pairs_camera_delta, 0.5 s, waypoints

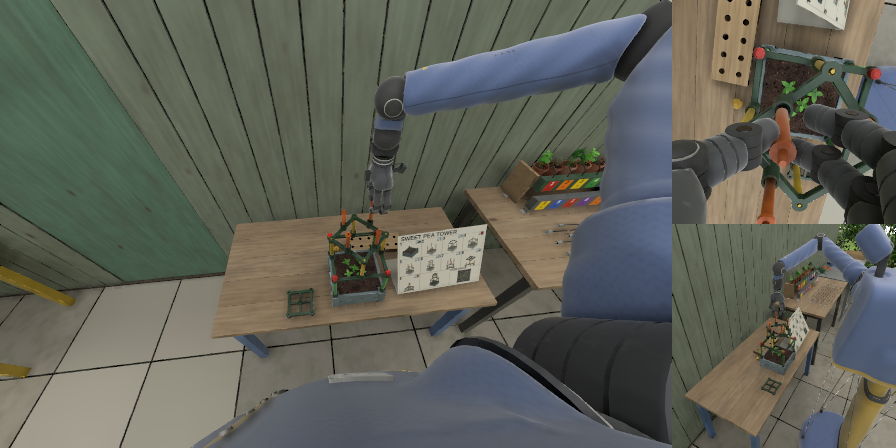R 139 -68 801, 1 64 76, 22 75 -63, 10, tips 0 -15 177, 15 24 178, -15 12 179. Base. Camera 1037, 0 -65 -76

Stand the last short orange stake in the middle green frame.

position x=+0 y=+6 z=+8 rotation rx=-1.1 ry=-0.4 rz=+0.4 grip=-10 thumb thumb_x=+0 thumb_y=+9 thumb_z=-4 index index_x=+0 index_y=+1 index_z=+0 middle middle_x=+0 middle_y=-14 middle_z=-6 | base forward=+0 left=+0 turn_left=+0.0
